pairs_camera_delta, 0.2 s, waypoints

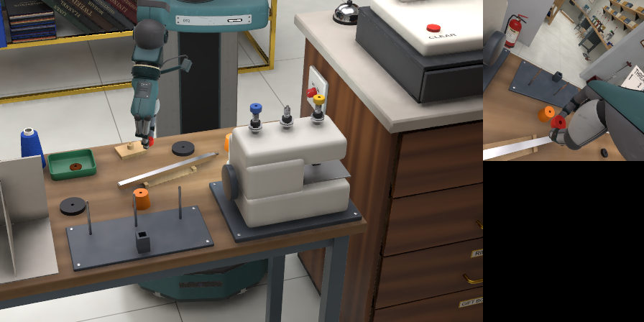R -214 -49 1779, -2 83 56, -16 55 -82, 10, tips 15 29 124, 15 64 125, 6 45 63. Camera 1090, 2 -83 -56

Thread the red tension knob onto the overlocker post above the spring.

position x=+47 y=-21 z=-23 rotation rx=+0.3 ry=-3.7 rz=-2.6 grip=-10 thumb thumb_x=+1 thumb_y=+10 thumb_z=-3 index index_x=+1 index_y=-10 index_z=-3 middle middle_x=+0 middle_y=+0 middle_z=+0
